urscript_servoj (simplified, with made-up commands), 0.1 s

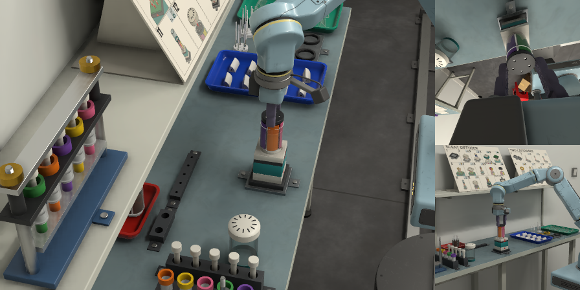R joints -14 30 34 86 -41 82 28, 485 315 174, 0 0 -100, -1 -100 0, 42. Torso joints 400. Camera 310 1399 1001, 19 -75 -63, -97 -25 0
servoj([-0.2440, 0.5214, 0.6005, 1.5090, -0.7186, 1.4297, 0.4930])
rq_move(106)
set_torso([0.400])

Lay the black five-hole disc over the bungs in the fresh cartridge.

servoj([-0.2437, 0.5237, 0.5995, 1.5145, -0.7168, 1.4203, 0.4982])
rq_move(140)
